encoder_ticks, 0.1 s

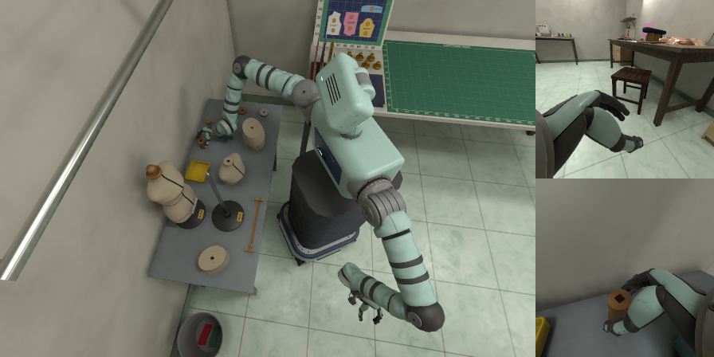R joints 74 78 -120 95 13 -55 -148, 517 -499 38, 62 18 -76, 28 -96 0, 56, tips 13 6 105, 18 74 106, 3 74 105. L joints 8 79 -72 119 65 -125 -78, 140 535 -6, 37 63 -68, 86 -50 0, 40, tips 13 -13 105, 18 -66 105, 4 -66 106. Torso joints 207. Base. Camera 465 372 1134, -15 -43 -89, -93 37 -2
2889,2935,679,3126,2200,1427,359,56,13,6,105,18,74,106,3,74,105,2143,2948,1234,3400,2782,631,1156,40,13,-13,105,18,-66,105,4,-66,106,207,0,0,2048

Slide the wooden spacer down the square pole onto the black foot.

2890,2935,679,3127,2200,1427,358,48,13,10,105,18,70,106,4,69,105,2143,2948,1234,3400,2782,631,1156,41,13,-12,105,18,-66,105,4,-66,106,207,0,0,2048
